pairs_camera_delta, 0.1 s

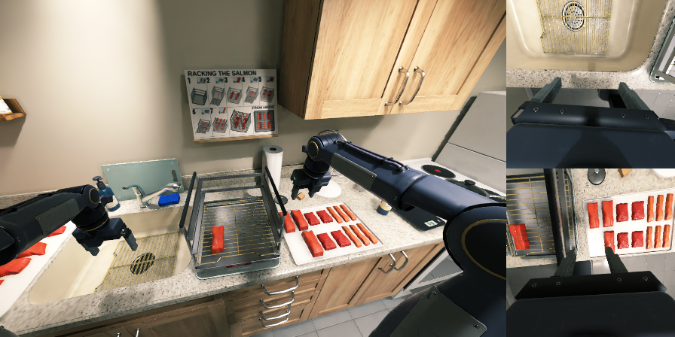R 178 95 608, -5 68 73, 98 -10 16, 57. L -463 269 566, 0 84 54, 99 -8 12, 110. Base. Head -8 32. Camera 887, 0 -85 -53

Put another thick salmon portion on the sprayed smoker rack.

R: position x=+37 y=+44 z=+22 rotation rx=-0.1 ry=+0.2 rz=-0.1 | L: position x=+0 y=+0 z=+0 | base forward=+0 left=+0 turn_left=+0.0
